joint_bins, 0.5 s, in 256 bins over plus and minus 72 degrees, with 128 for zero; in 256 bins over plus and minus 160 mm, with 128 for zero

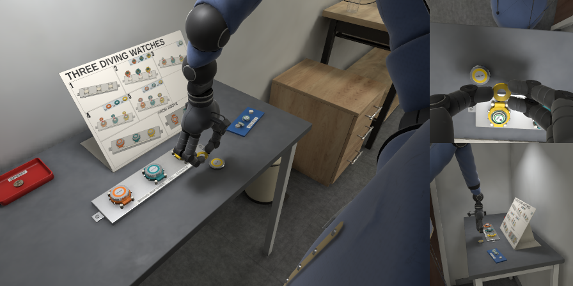R joints 137 27 -137 135 -47 16 96, 545 -143 946, -1 1 -100, 0 100 1, 21, tips 0 -24 159, 15 19 160, -15 21 161. Torso joints 608. Base. Camera 109 281 1511, 51 -56 -65, -74 -68 0

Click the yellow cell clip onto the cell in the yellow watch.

110 135 144 112 108 128 114 11 128 128 128 128 128 128 128 128 128 127 128 128 128
